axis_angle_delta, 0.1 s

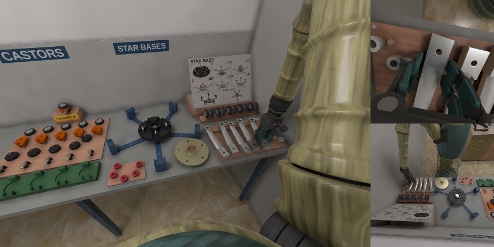R 464 -642 33, 0 0 -100, 29 96 0, 45. Base. Head -24 42. Camera 127 -35 624, 68 -30 -66, -40 -91 0

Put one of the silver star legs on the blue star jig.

position: 0.0 0.0 0.0; rotation: -0.26 -0.97 -0.03 0.3; gripper: 2.0
base: 0.0 0.0 0.0
head: 0.1 0.0
